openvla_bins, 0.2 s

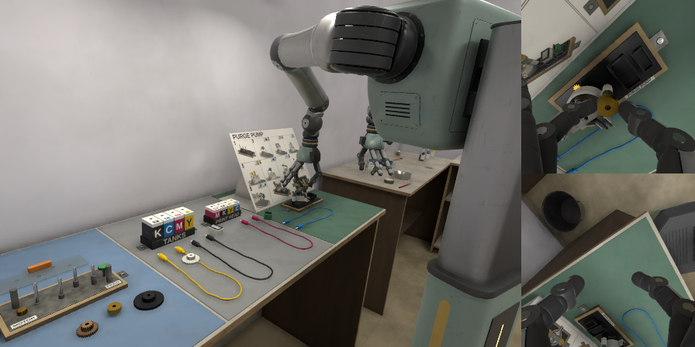R 432 -19 1265, -8 96 27, 34 28 -90, 50, tips 0 -35 145, 23 103 129, 0 33 147, -23 101 131. L 176 37 1219, -6 96 27, 99 3 12, 21, tips 0 20 145, 23 -87 141, 0 -19 147, -23 -88 141. Base. Camera 427, 7 -96 -26

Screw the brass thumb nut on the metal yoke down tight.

128 128 128 128 128 128 101 128 128 128 128 128 128 128 128 128 128 128 128 128 128 128 133 54 107 43 128 129 128 128 129 128 128 127 128 128 128 128 128 128 128
